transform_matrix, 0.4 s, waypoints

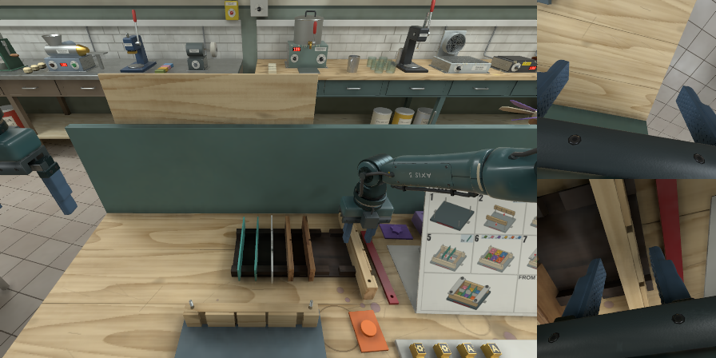R 573 -229 69, 0 0 -100, 0 -100 0, 46. L 421 371 315, 1 0 -100, 0 100 0, 110. Base. Head 0 36. Camera 117 0 586, 81 0 -59, 0 -100 0
right matrix: 1.000 -0.003 -0.001 0.573 -0.003 -1.000 0.000 -0.229 -0.001 0.000 -1.000 0.069; gripper: 0.046
left matrix: -1.000 -0.002 0.008 0.421 -0.002 1.000 -0.002 0.371 -0.008 -0.002 -1.000 0.315; gripper: 0.110
base: 0.000 0.000 0.000
head: -0.002 0.628

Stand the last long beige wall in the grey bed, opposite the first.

right matrix: 1.000 -0.003 -0.001 0.573 -0.003 -1.000 0.000 -0.230 -0.001 0.000 -1.000 0.045
